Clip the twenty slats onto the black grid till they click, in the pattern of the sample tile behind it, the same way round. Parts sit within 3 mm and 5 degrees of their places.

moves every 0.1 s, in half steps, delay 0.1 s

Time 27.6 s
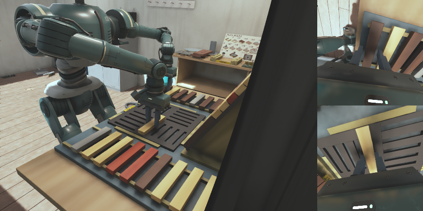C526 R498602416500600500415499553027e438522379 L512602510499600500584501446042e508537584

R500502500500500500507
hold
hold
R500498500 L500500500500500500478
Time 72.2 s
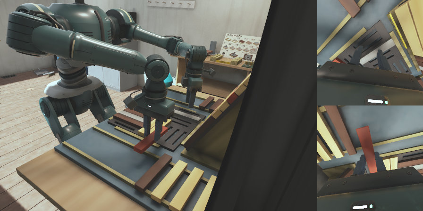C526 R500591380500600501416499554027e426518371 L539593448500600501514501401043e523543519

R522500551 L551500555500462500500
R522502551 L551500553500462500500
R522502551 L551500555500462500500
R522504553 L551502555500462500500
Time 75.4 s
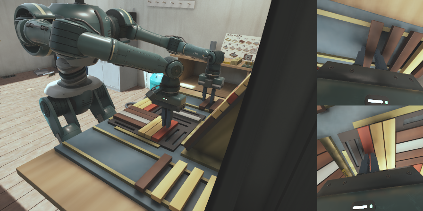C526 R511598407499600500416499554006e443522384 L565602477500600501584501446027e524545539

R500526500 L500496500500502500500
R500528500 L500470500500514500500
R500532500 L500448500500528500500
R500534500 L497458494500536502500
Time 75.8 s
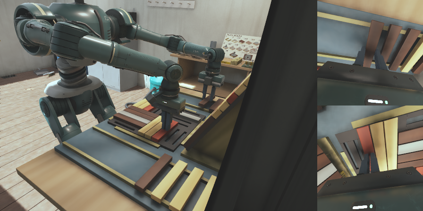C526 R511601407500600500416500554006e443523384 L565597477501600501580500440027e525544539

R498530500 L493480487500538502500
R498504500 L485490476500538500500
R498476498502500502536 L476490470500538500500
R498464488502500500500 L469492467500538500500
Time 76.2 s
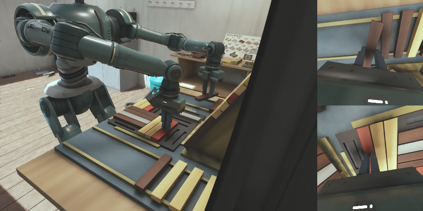C526 R511600408499600500416499554006e443523384 L563592473500600501559501420027e525541538

R495466473 L465492468500536500500
R490478447 L465496466500536500500
R487480423 L467500466500538500500
R483486412e469488475 L467500466500538500500
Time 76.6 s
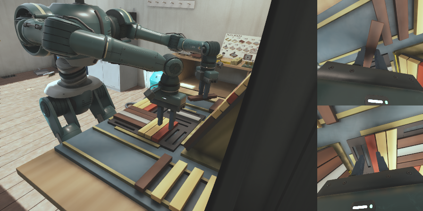C526 R510594399500600501416499554038e440521381 L555591466500600501534501406027e526541535

R482494408 L467498466500538502500
R484498405 L467500466500538502500
R484500405 L467500464500536500500
R482502406 L465502466500536500500
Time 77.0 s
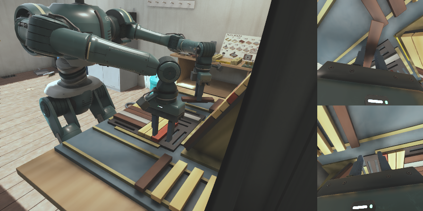C526 R506592378499600501416499554042e434520376 L548591459500600501506501400027e525541529

R483504410 L465502466500538500500
R485506419 L467504466498538500500
R490508435 L469506467498538500500
R493508454 L472512471500538500500
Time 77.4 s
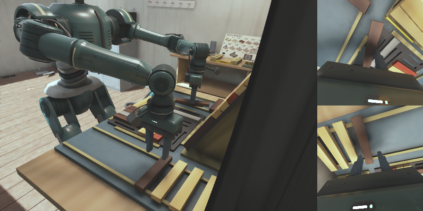C526 R503593360499600501416499554042e431523374 L541592451500600501478501403027e525541524

R495506474 L477514476500536500500
R498504490 L485516485500536500500
L490516492500534500500
R500500500 L495510497500522500500
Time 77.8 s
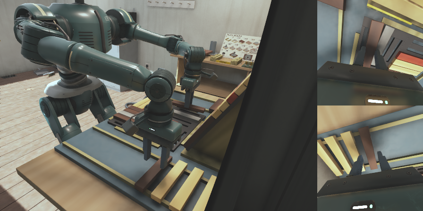C526 R502594355499600501416499554042e431524374 L536595446500600501451501413027e524542520

hold
hold
hold
R502516500 L500514500
R502532500 L500528498
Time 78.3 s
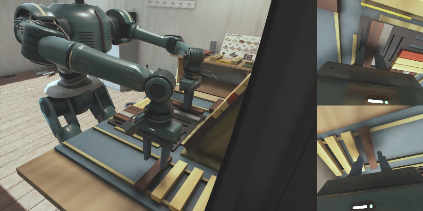C526 R502594355499600501416499554042e431524374 L536596446500600501446501416027e524542519

R502534502 L500528498
R500524500 L500516500
R498512500 L500508500
R500504500 L500504500500500500510
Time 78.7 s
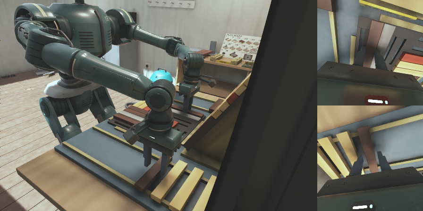C526 R502601355499600501416499554042e432528375 L536601446500600501446501416027e523544519

L500502500500500500507
hold
hold
R500500500500500500478 L500500502500498500500
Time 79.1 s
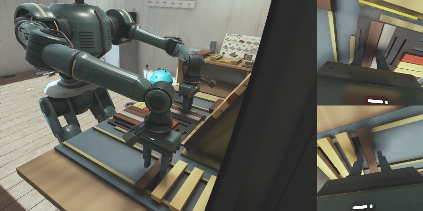C526 R502601355499600501416499554042e432528375 L536601446500600501446501416034e523545519

L500490502500484500500
L500480500500472500473
L500480498500466500500
L500492500500464500500
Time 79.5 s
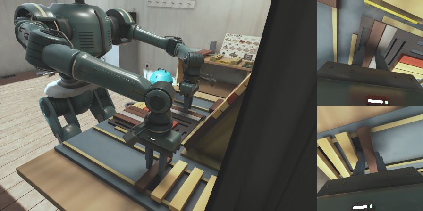C526 R502601355499600501416499554028e432528375 L536599446500600501455501411025e523544519

L500504500500464500500
R500500500500500500492 L500514500500466500500
L500520500500480500500
R500496500500498500500 L500526500e495518497
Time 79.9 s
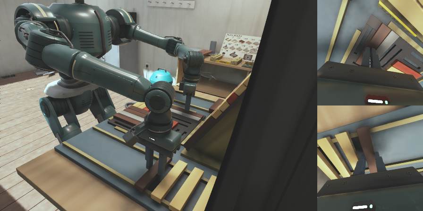C526 R502601355499600501416499554027e432528375 L536599446500600501481501402004e523545519

R500472500500484500500 L500528500e493522497
R500448502500472500500 L500534500e494518499
R498456509500466500500 L500536500500500502500
R494478520500462500500 L500530500
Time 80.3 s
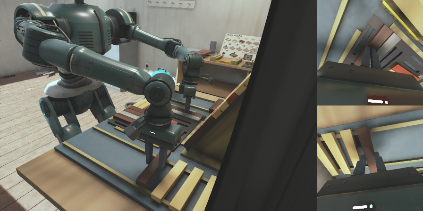C526 R502595355500600500410500544027e431525374 L536601446501600500483501401005e522547519

R484492536500462500500 L500504500
R475492552500462500500 L500476502500498502538
R469494563500462502500 L507462507500484500500
R466494568502464502500 L518462511500470500500
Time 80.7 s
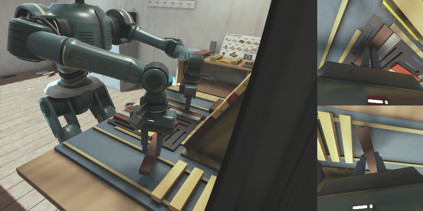C526 R498592363500600500401500517027e425521370 L536600446500600501484501401008e523546519

R466498568502464500500e471486487 L534476520500464500500
R466500568500462500500e476484490 L548482527500462500500
R464500568500462502500 L555488534500462500500
R466500568500462500500 L560494535500462500500
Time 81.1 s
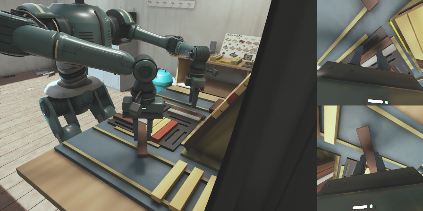C526 R491591377500600500401500488027e418518367 L543593450500600501510501400043e524543522

R466502568502464500500 L560498535500462500500
R466500568502464500500 L560498535500462500500
R466500568500462502500 L560500535500462500500
R466502568500462502500 L562502535500462500500
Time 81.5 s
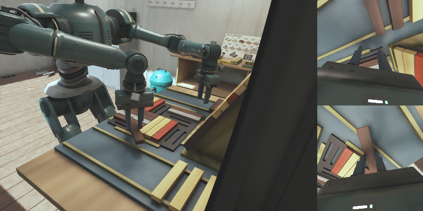C526 R483591392500600500408500461027e415517366 L556592458499600501538501407043e525541525

R466504570500462500500 L562504535500462498500
R466506568500462500500e507496503 L557504534500462498500
R471508559500464500500e509492504 L551506531500462500500
R476512547502464500500 L541508525500462500500
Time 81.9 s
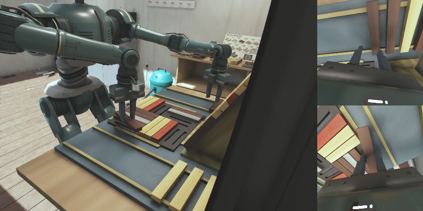C526 R475591407500600500423500436027e415517366 L569593466500600501563501422043e525540526

R486516531502462502500 L527510515502462500500
R491516518500464502500 L516508509502466500500
R495510507500478500500 L507506503500480500500
hold
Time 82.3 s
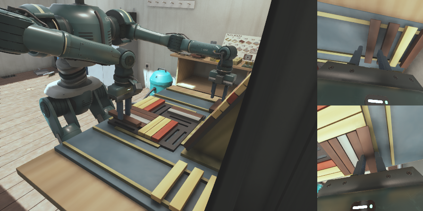C526 R472594415499600500444500417027e418517367 L576595470499600501582501443043e525540524

R500500500 L500500500
hold
hold
hold
R500516500 L500514500500498498500
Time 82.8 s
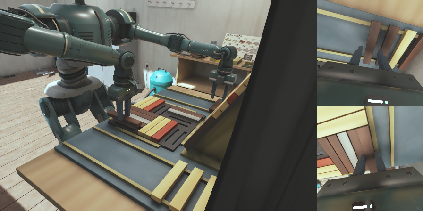C526 R471595415500600501446500416027e417518367 L576595470499600501584501445043e525540524

R502530500 L502530500
R502528500 L502532500
R500516500 L500524500
R500508500 L498514500
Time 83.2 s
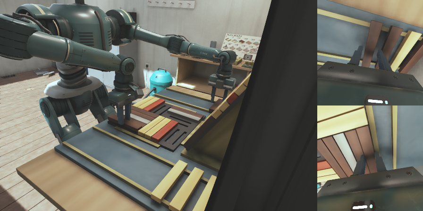C526 R472600415499600501446500416027e418520367 L576600470500600501584500446043e525542524

R500504500498500500510 L500506500
R500502500498500500507
R500502500500500500500
hold
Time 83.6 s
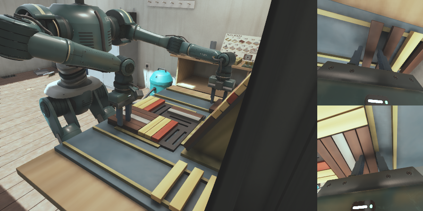C526 R472600415500600500446500416034e419520368 L576602470500600501584500446043e524543524

R500500500500502500500 L500500500502500500478
R500490500500516500500
R500480500500528500474 L500500500500500500500
R500482500500534500500
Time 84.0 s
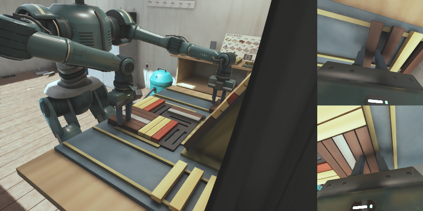C526 R472599415500600500440500420030e419520367 L576602470500600501584501446028e524543523

R500492500500536500500
R500504500500536500500 L500500500500500500492
R500514500500534500500
R500522500500520500500e507502503
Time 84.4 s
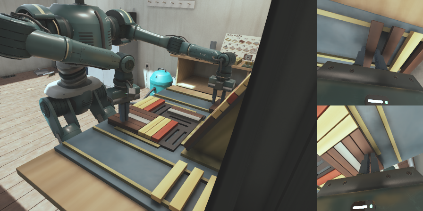C526 R472598415500600500421500439006e418520367 L576602470500600501584501446027e524543523

R500526500e509506504 L500496500500502500500
R500526500 L500470500500514500500
R500534500 L500448498500528500500
R498536500 L491456496500536500500
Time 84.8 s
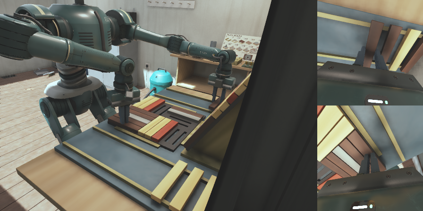C526 R472600415500600500417500444006e419520368 L576597470500600501580500440027e525542524

R498532500 L476478490500538500500
R498506500 L457488486500538502500
R500478498502502502536 L435492480500538502500
R502462489500516500500 L422492476500538500500
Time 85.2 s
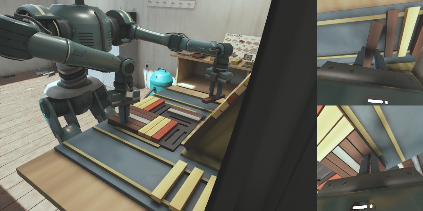C526 R472600415499600500417500444006e419520368 L569592468500600501560501420027e526540528

R506462477500530498500 L416492477500538500500
R512476455500536500500 L416498477500538502500
R518484435500538500500 L416502475500538502500
R521490427500538500500 L416502475500536500500
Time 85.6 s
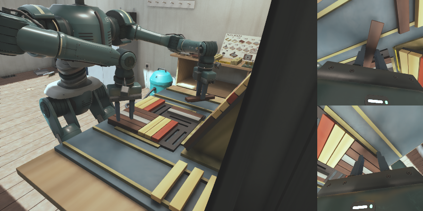C526 R474593408499600500407500463041e415518366 L550591463500600501534501406027e525542532

R520494423500538500500 L416500475500536500500
R521498421500538500500e485496495 L416500475500538502500
R521500421500538500500 L416500475502538502500
R522500423498538500500 L416500475502538500500
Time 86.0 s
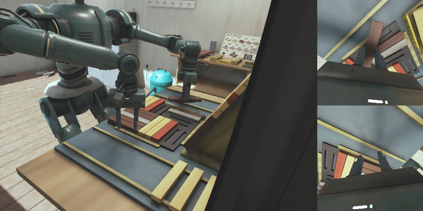C526 R478592391500600501400500492042e411518365 L532591457500600501506501400027e525543531

R522502423498538500500 L416502475500538500500e493518473
R522500423500538500500 L416502475500536502500e492516471
R522500423500538500500 L418502477500536502500
R520500433500538500500 L429506479500538500500
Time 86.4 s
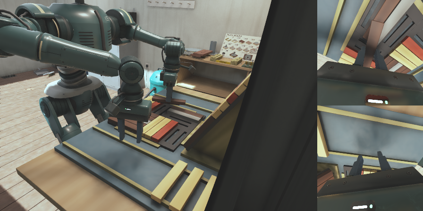C526 R483592374499600501402499521042e411519365 L513591452500600501478502402027e524546525

R516500448500538500500 L442508483500538500500
R511500463498538500500 L461510489500538502500
R506500478498534500500 L478510494500534502500
R502500491500522498500 L489508498500520500500
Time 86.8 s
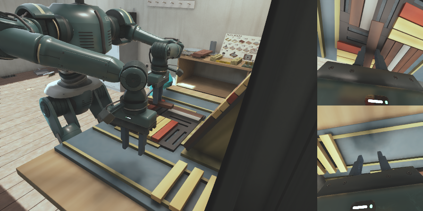C526 R486592363499600501412499548042e414520365 L502593448500600502451501413027e522546519

hold
hold
R500500500
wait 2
L502500500
hold
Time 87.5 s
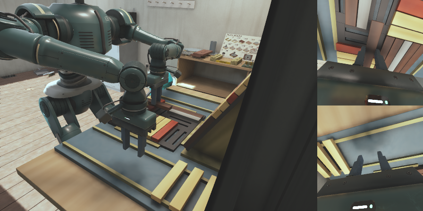C526 R487592363500600501416499554042e413520365 L501594448501600501446502416027e522547519

hold
hold
B504500500
B516501500
L502500500 B531502500
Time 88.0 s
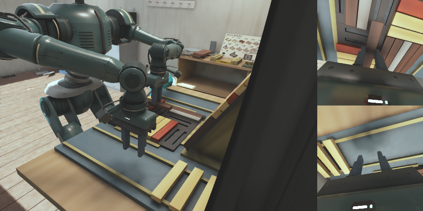C526 R487592362500600501416500554042e414520365 L502594448501600501446502416027e523547518

R504504497500500502500 L506502497500502502500 B545503500
B551504499
R502502500 B549504499
B541503500
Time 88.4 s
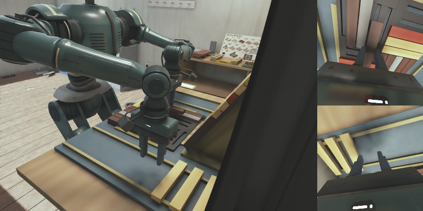C526 R502592354500600501416499554042e429520357 L518594439500600501445501416027e538547510

B527502500
hold
hold
L496498503 B500500500
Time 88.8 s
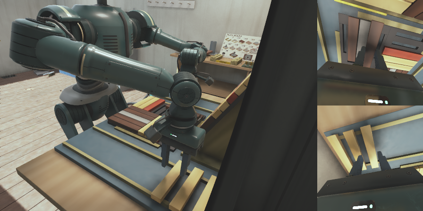C526 R514593348499600501416499554042e440520351 L529594433500600502445501416027e549547504

R496508503 L496510501
R496520503 L494522501500498500500
R493530503 L492526502
R494536501500500498500 L496524501
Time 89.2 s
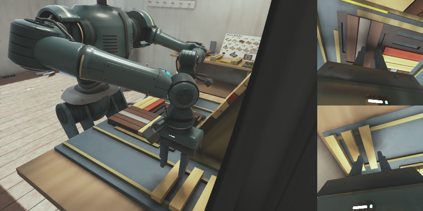C526 R513594348499600501416499554042e440521351 L528596433500600501446501416027e549548504

R500536498 L500520500
R502526498 L500514500
R500514502 L500508500
R500506500 L500504500500500500510
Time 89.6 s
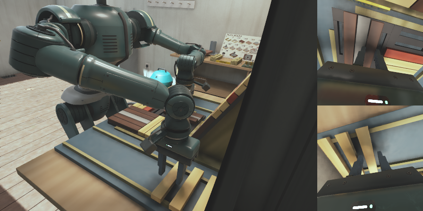C526 R512601348500600501416499554042e440524351 L527600434500600501446501416027e548550504

R500502500 L500504500500500500507
hold
hold
R500498500500500500478 L500498500500498500500
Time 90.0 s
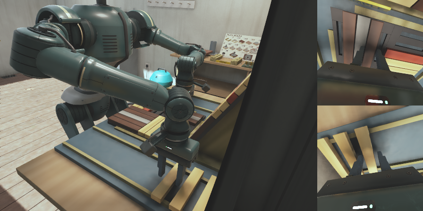C526 R512602349500600501416500554042e440524351 L527601433500600501446501416034e548550504

L500488500500484500500
L500478500500472500474
L500482500500466500500
L500492500500464500500
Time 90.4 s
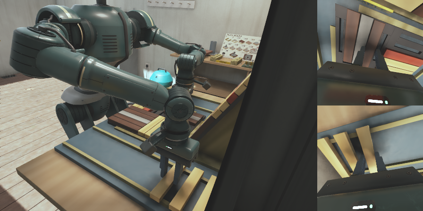C526 R512602349500600501416500554027e440524351 L527599434500600501455501410025e549549504

L500504500500464500500
R500500500500500500492 L500514500500468500500
L500522500500480500500
R500496500 L500526500
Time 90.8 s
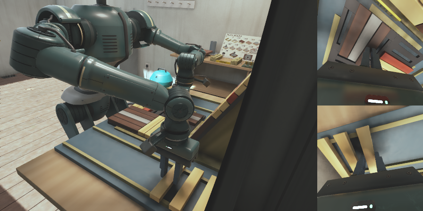C526 R512602349500600501416500554027e440524351 L527599434500600501480501402006e548551504

R500472500 L500532500
R502450500 L500542500
R499458506 L500544502
R495480517 L500538502
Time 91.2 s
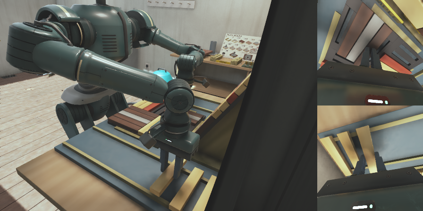C526 R512596349501600501416500554027e439522351 L527600433500600501483501401007e548551504

R490488532 L500512502
R486486545 L500484502500498500535
R484486554 L511468506498484498500
R485490560 L527464513498470498500
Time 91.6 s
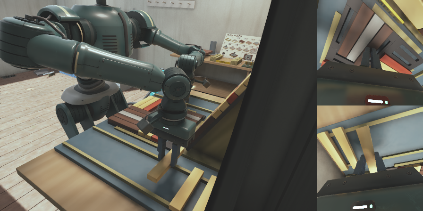C526 R510592355500600501416500554027e436519350 L528599434499600502484502401008e548551504

R492496563 L550474527500462500500
R500498563e515490505 L570482535500462500500
R510498563e526486509 L583490541500462500500
R518500560 L588496544500462500500
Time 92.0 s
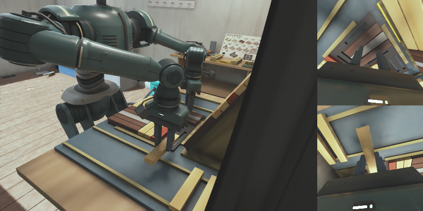C526 R507590369500600501416500554027e436518350 L538593439500600502510502401042e550548511

R523502557 L588500544500462500500
R527502556 L588500544500462500500
R531502555 L588500544500462498500
R533504555 L588500544500462498500
